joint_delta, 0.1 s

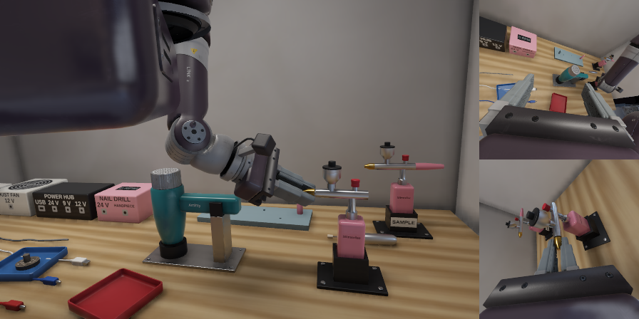R joints 9 60 39 111 65 -70 -101, 255 -406 1012, 4 -87 -49, -69 33 -64, 13. L joints 17 -11 51 133 -74 -53 -147, 328 98 1211, 49 -65 -58, -56 -74 36, 94. Torso joints 930. Base. Camera -228 -229 1177, 97 -13 -19, -14 -99 -6

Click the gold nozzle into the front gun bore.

R500512499488512493497488 L495497500502505501500500 B500500500
